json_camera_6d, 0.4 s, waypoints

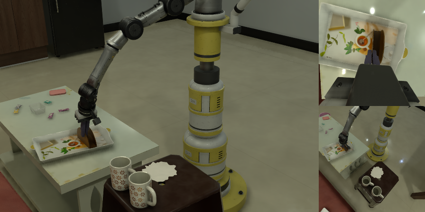R -316 116 1704, -19 71 68, 84 -24 48, 2. Camera 1241, -3 -91 -42
{"arm": {"position": [-0.316, 0.116, 1.704], "rotation": [-0.509, -0.663, 0.548, 0.840, -0.244, 0.485], "gripper": 0.002}}

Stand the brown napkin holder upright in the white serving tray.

{"arm": {"position": [-0.314, 0.115, 1.705], "rotation": [-0.508, -0.667, 0.545, 0.840, -0.245, 0.483], "gripper": 0.000}}
